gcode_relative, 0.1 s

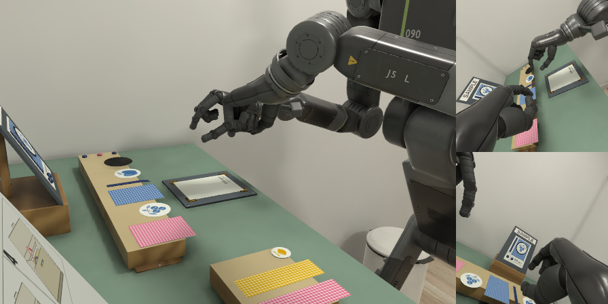R 454 -229 162, 75 0 -66, 65 -11 75, 12, tips 15 28 124, 15 66 126, 6 44 74, -10 40 66, -22 39 60. L 460 -14 192, 3 -12 -99, -25 96 -12, 0, tips 33 -78 95, 29 -110 121, 5 -41 64, -10 -38 59, -22 -38 55. Base. Camera 810 545 402, -46 -83 -32, -88 47 4

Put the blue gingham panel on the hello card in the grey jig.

T1 G91 G1 X1.2 Y0.2 Z-1.8 A0.0 B0.0 C0.0 S12.0
T2 G91 G1 X-0.2 Y0.1 Z-3.0
